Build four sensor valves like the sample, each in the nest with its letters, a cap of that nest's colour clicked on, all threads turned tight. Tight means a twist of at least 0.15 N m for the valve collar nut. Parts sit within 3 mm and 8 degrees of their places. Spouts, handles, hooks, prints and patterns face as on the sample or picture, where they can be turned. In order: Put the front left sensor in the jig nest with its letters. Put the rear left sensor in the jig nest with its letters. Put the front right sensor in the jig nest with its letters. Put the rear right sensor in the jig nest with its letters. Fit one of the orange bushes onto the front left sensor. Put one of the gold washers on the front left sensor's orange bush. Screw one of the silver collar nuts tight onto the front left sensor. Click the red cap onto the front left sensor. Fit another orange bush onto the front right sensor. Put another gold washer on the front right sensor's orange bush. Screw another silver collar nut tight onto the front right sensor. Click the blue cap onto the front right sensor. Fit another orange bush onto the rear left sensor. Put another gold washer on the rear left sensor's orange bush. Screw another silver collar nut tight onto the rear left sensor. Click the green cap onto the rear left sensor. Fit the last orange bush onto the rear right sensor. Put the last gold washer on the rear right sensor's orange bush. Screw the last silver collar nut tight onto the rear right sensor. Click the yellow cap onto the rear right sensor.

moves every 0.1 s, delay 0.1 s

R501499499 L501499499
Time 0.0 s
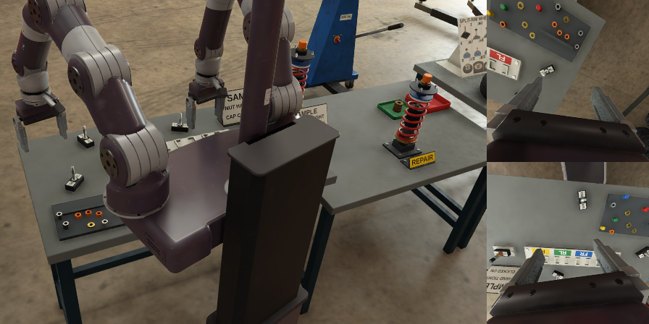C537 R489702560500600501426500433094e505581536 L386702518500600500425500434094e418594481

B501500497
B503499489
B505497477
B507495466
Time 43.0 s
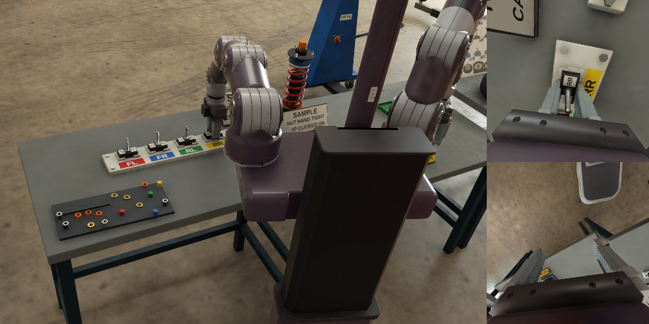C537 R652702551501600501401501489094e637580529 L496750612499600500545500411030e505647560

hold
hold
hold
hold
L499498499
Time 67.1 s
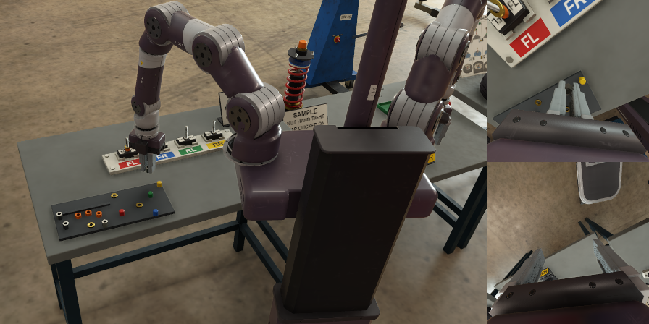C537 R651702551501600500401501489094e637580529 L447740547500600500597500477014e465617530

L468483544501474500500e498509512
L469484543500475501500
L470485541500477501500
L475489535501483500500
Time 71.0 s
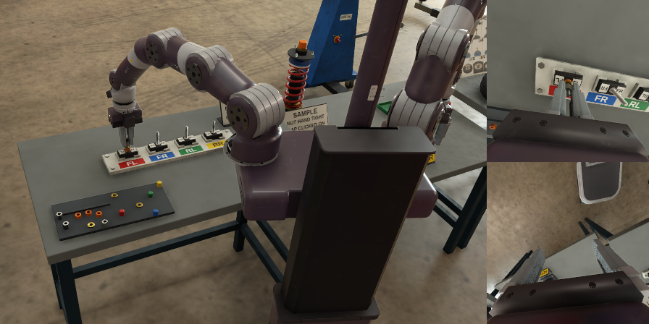C537 R652702551501600501401501489094e637580529 L427741577500600500589500546014e463637539

L501501499500546499500
L501501499500557500500
L501501499501560500500
L501501499501560499500
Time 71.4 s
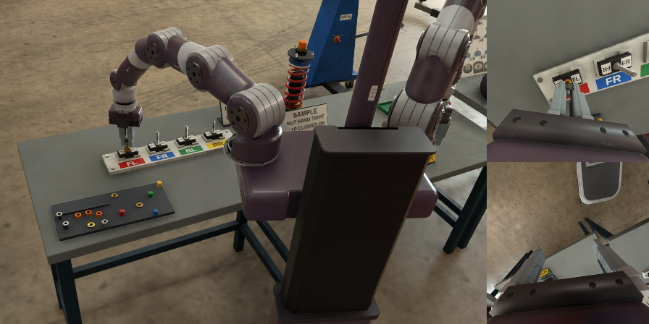C537 R652702551501600501401501489094e637580529 L427741577499600500598501482014e463637540

L500501499500560500500
L500501499500560500500
L501501499500560499500
L501501499500560499500
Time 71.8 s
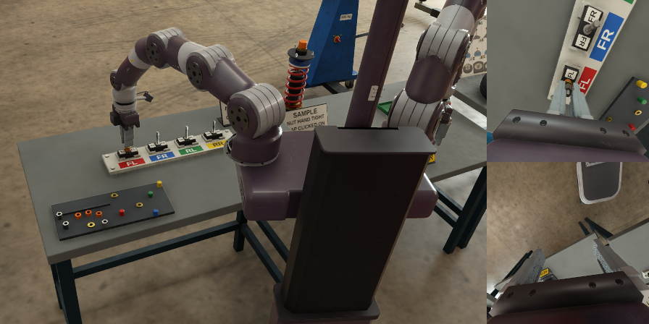C537 R652702551501600501401501489094e637580529 L427741577499600500558500418014e463637539

L501501499500560500500
L501501499500560500500
L501501499500560499500
L500501499500560499500
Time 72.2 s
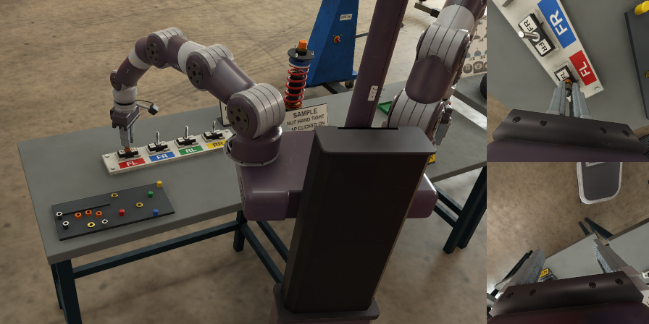C537 R652702551501600501401501489094e637580529 L427741577499600500463500407014e464637539

L500501499500560500500
L501502498500559500500
L501501498500560500500
L501501499500560499500
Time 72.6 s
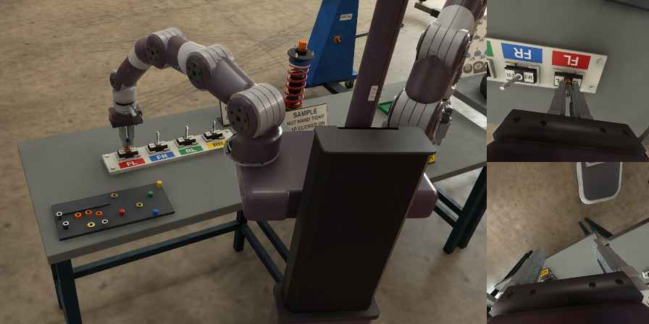C537 R652702551501600501401501489094e637580529 L427741577500600501405500469014e463637539

L501501499500560499500
L501501499500560500500
L501502498500560500500
L501501498500560500500
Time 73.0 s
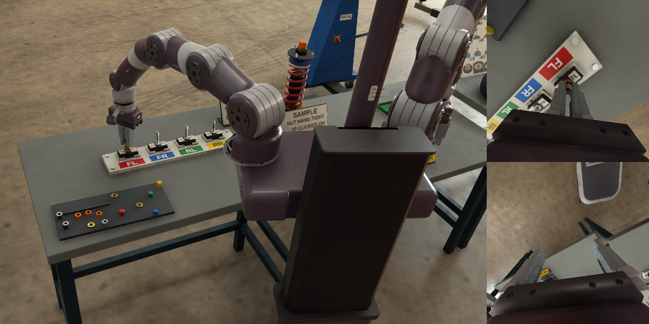C537 R652702551501600501401501489094e637580529 L427741577500600500416500554014e463638539

L501501499500560500500
L501501499500560500500
L501501499500560500500
L501501499500560500500
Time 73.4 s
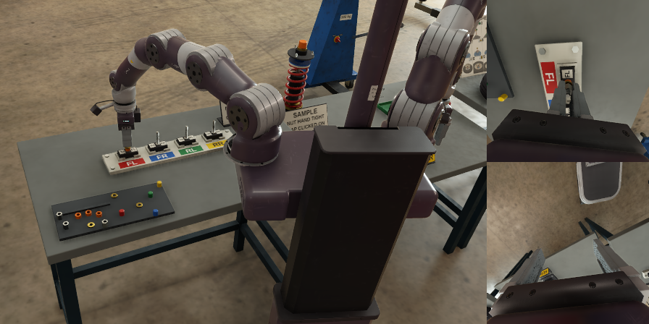C537 R652702551501600501401501489094e637580529 L427741577500600500489500599014e463638539

L501501499500556500500
L501501498500536500500
hold
hold
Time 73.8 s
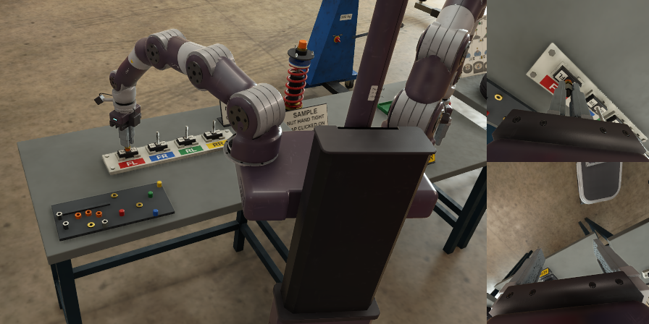C537 R652702551501600501401501489094e637580529 L427741577500600500550500586014e464638539

hold
L501501499500501500510
hold
hold
L500499499
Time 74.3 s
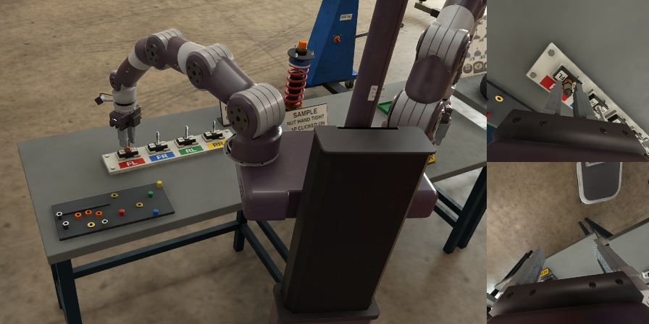C537 R652702551501600501401501489094e637580529 L427741577500600500551500586024e464638539

L500499499500487500500
L500499499500464500500
L501499499500447500500
L501499499500442500500
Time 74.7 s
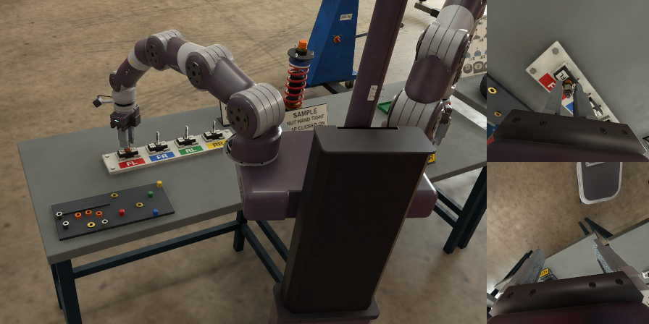C537 R652702551501600501401501489094e637580529 L427742577500600500538500593024e463638539

L501499499500441500500
L500498499500442500500
L500498499500442500500
L501499499500441500500
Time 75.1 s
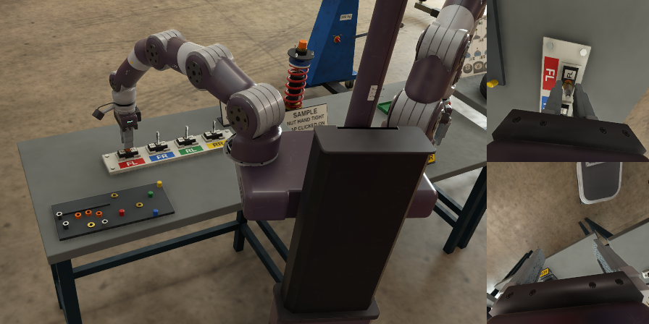C537 R652702551501600501401501489094e637580529 L427742577500600501445500584024e463638539

L501499499499442500500
L500498499499442500500
L500498500500441500500
L501499499500441500500
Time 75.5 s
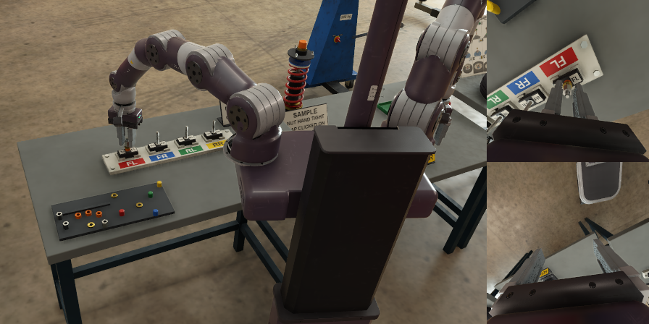C537 R652702551501600501401501489094e637580529 L427742577500600500401500512024e463638539

L501499499500442500500
L501499499500442500500
L501499499500442500500
L501499499500442500500
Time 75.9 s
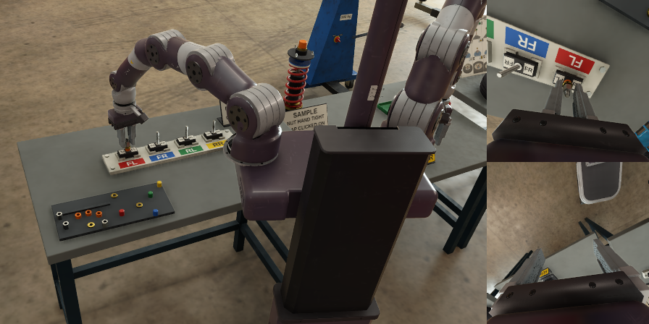C537 R652702551501600501401501489094e637580529 L427742577500600500427500432024e464638539

L501499499500442500500
L500499499500442500500
L500498499500441500500
L501499499500441500500
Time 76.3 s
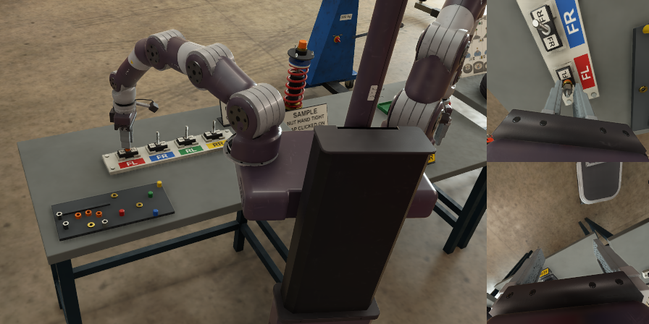C537 R652702551501600501401501489094e637580529 L427742577500600500505500400024e464638539

Re500501500 L501499499500442500500e499497502
L501499499500442500500
L500499499500442500500
L501499499500441500500
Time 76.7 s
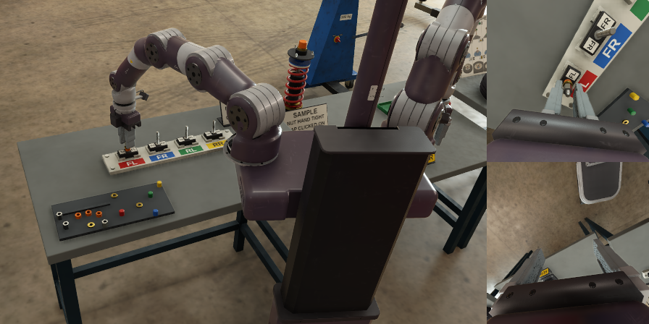C537 R652702551501600500401501489094e637580529 L427742577500600500580500440024e463637539

L501499499500455500500
L501498500500478501500
L500499499500494501485
L501499499
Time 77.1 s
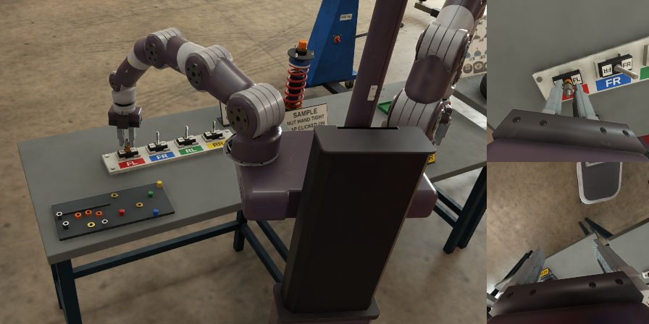C537 R652702551501600501401501489094e637580529 L427741577500600500600500498024e463637539

L501499499
hold
L500499499500513500500
L500499499500537500500
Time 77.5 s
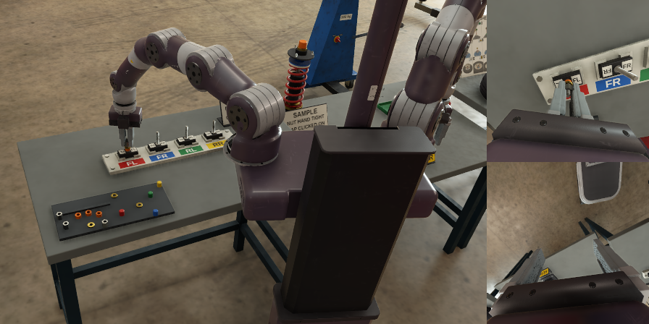C537 R652702551501600501401501489094e637580529 L427741577499600500600501499013e463637539

L501499499500553499500
L501499499500558499500
L501499499500559500500
L501499499500559500500
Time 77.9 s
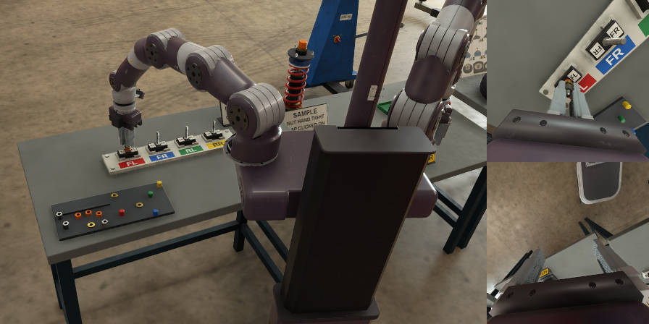C537 R652702551501600501401501489094e637580529 L427742577500600500577500436013e463638539

L501499499500559499500
L501499499500559499500
L501499499500558500500
L501499499500558500500
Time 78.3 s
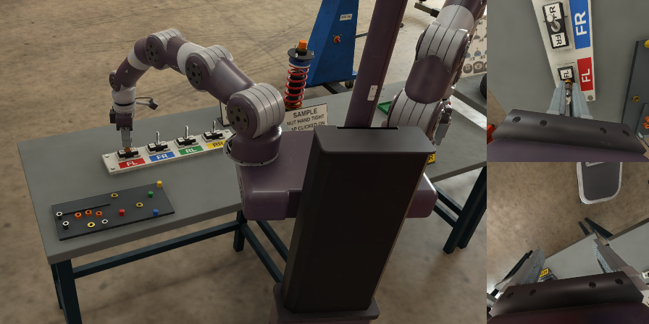C537 R652702551501600501401501489094e637580529 L427742577500600500499500400013e463638539

L501499499500559499500
L501500499500559499500
L501500498500559500500
L501500498500559500500
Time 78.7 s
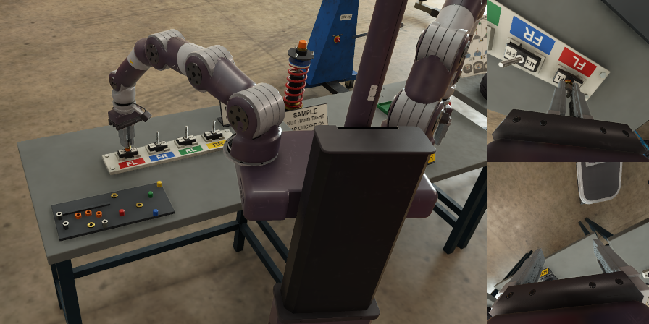C537 R652702551501600501401501489094e637580529 L427742577501600500430500428013e463638539

L500500498500559500500
L500500498500559500500
L501500499500559500500
L501500499500559500500
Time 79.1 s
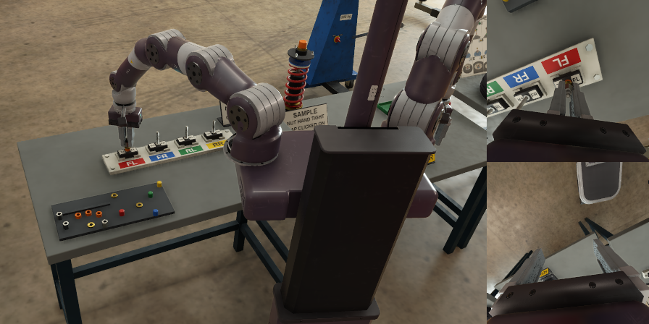C537 R652702551501600500401501489094e637580529 L427742577500600500402500519013e463638539

L501500499500558500500
L500500499500559500500
L500500499500559500500
L500500499500559500500
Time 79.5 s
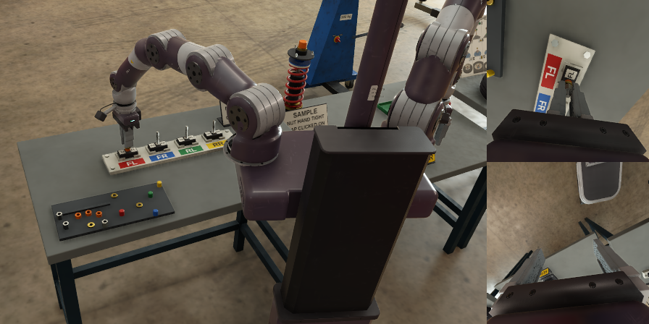C537 R652702551501600501401501489094e637580529 L427742577500600500452500588013e463638539

L500500499500559500500
L500500499500559500500
L500500499500546500500
L500500499500522500500
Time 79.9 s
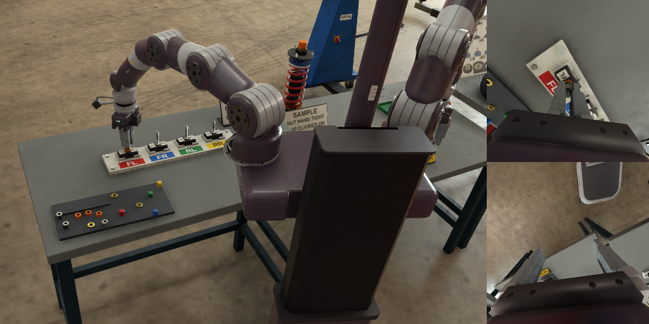C537 R652702551501600501401501489094e637580529 L427742577500600500538500593013e464638539

L500500500500506500500
hold
hold
hold
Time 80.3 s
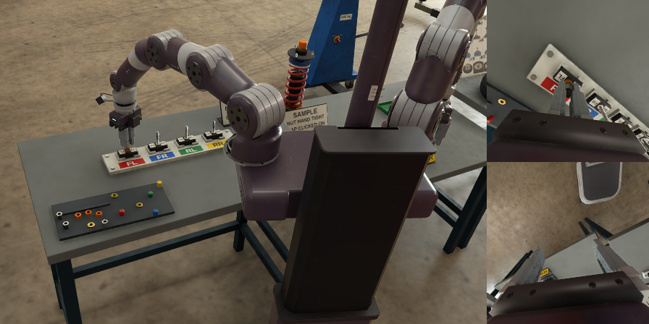C537 R652702551501600501401501489094e637580529 L427742577500600500555500583013e464638539

L500500499500499500510
hold
hold
hold
L501498499501487500500
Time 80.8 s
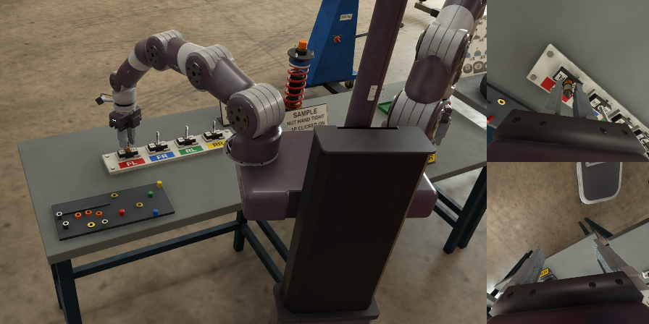C537 R652702551501600500401501489094e637580529 L427742577500600499555501583023e463639539

L501499499501464500500
L501499500500448500500
L501499500500442500500
L500499499500441500500
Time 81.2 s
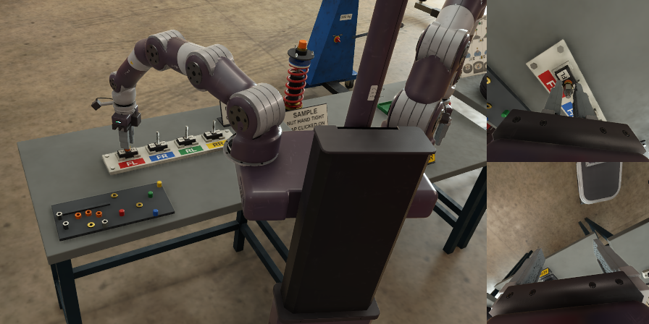C537 R652702551501600501401501489094e637580529 L427742577500600500523500597023e463639539

L500499499500441500500
L501499499500442500500
L501499499500442500500
L501499499500442500500
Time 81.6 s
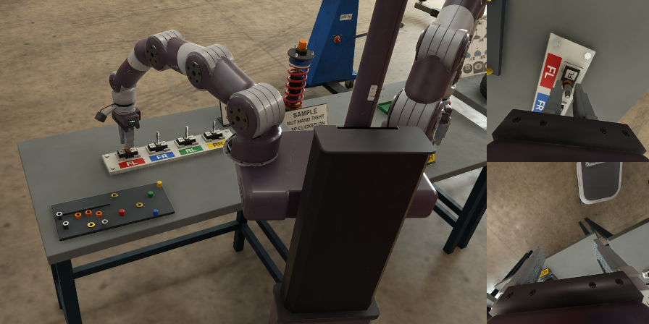C537 R652702551501600501401501489094e637580529 L427742577500600501432500573023e463638539

L500498499500442500500
L501498499499441500500
L501499499500442500500
L501499500500442500500
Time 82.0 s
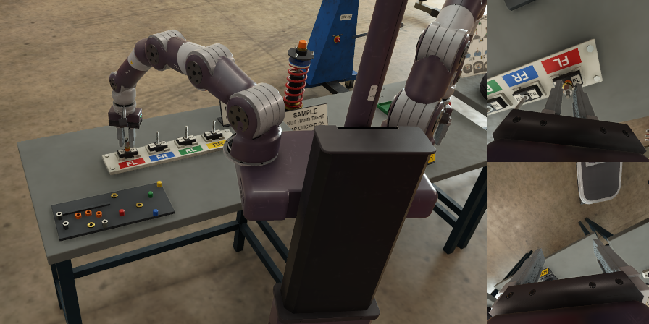C537 R652702551501600501401501489094e637580529 L427742577500600500400500495023e464638539

L500499499500442500500
L500499499500442500500
L501499499500441500500
L501499499500441500500
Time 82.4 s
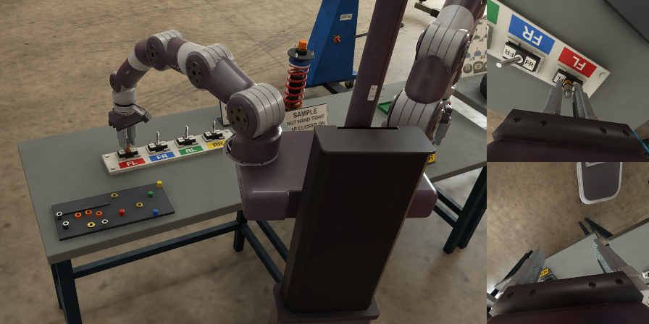C537 R652702551501600501401501489094e637580529 L427742577500600500439500420023e464639539

L501498499500442500500
L500498499500442500500
L500499499500442500500
L501499499500442500500
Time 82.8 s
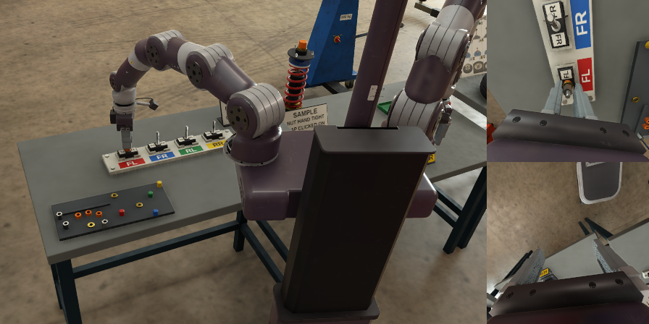C537 R652702551501600501401501489094e637580529 L427742577500600500511500401023e464639539

L501499499500442500500
Re499500500 L501499500500441501500e498497502
L501499499500441501500
L501499499500455500500
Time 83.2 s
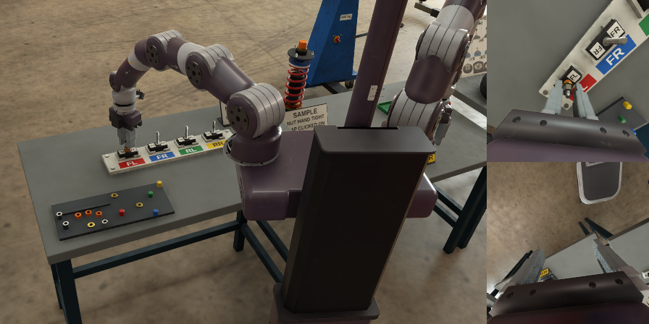C537 R652702551501600500401501489094e637580529 L427742577500600500589500454023e463638539

L500499499500478500500
L500499499500494500485
hold
hold
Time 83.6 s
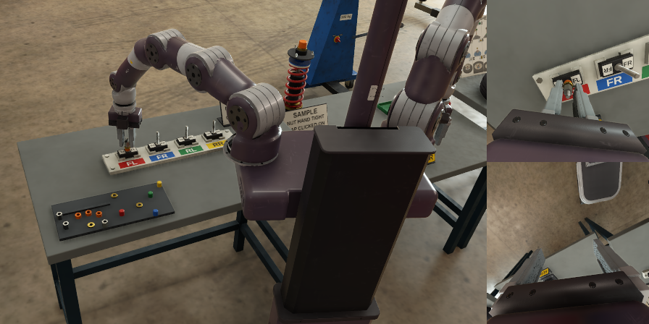C537 R652702551501600501401501489094e637580529 L427742577500600500600500495018e463638539

hold
L501499499501513500500
L501499499501536500500
L501499499500553500500
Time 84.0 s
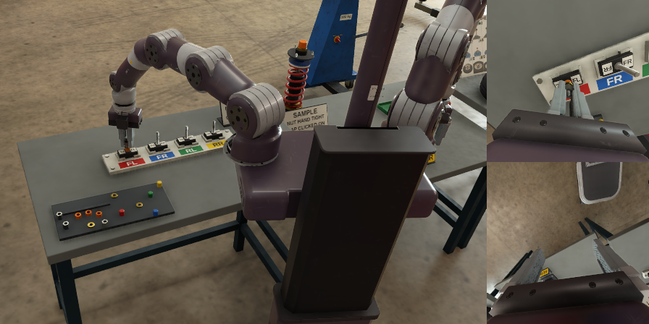C537 R652702551501600501401501489094e637580529 L427742577500600500600500492013e463638539

L501499499500558500500
L501499499500558500500
L501499499500558499500
L501500499500559499500
